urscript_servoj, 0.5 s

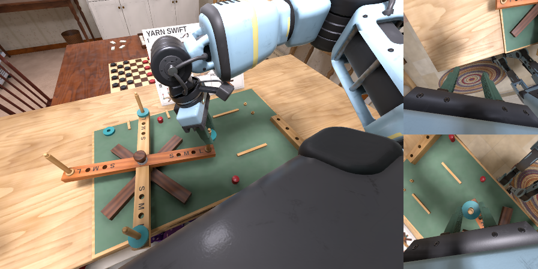R joints 134 34 -109 112 -72 97 22, 409 -197 967, -22 -29 -93, -79 62 -1, 38. L joints 109 67 -57 116 100 -115 11, 415 354 1065, 0 0 -100, -63 -77 0, 50. Torso joints 411. Base. Head -30 51. Camera 176 -38 1311, 54 -32 -78, -51 -86 0
servoj([2.3389, 0.5999, -1.8940, 1.9497, -1.2513, 1.6996, 0.3767]) # right
rq_move(166) # right
servoj([1.9049, 1.1720, -1.0010, 2.0282, 1.7386, -1.9985, 0.1938]) # left
rq_move(138) # left
set_torso([0.411])
set_base([0.000, 0.000, 0.0000])
set_head([-0.5296, 0.8960])

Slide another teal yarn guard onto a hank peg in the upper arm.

servoj([2.2444, 0.5894, -1.9377, 1.9469, -1.3513, 1.6273, 0.3915]) # right
rq_move(180) # right
set_base([0.000, 0.000, 0.0001])
